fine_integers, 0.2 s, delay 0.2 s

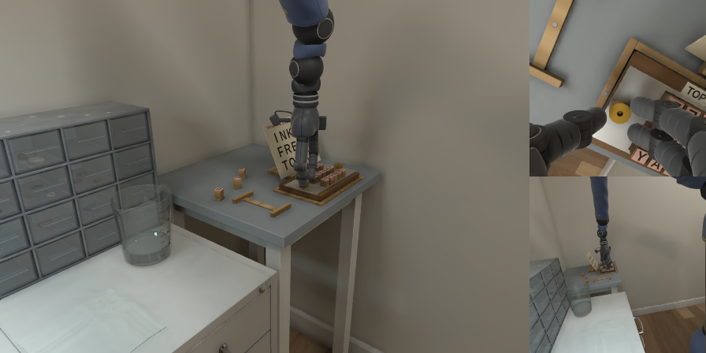R 21 -901 58, -1 -1 -100, -59 -81 2, 22, tips 0 -23 176, 15 22 178, -15 21 178. Base. Camera 445 -89 409, -34 -87 -36, -93 37 -1
2098,-90068,5823,29739,-9661,-167,2194,0,-2283,17640,1517,2192,17792,-1517,2129,17791,0,0,0

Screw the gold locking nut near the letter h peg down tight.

1894,-90061,5088,31392,-48,-138,2164,0,-2289,17636,1517,2227,17790,-1517,2137,17786,2,-4,-1
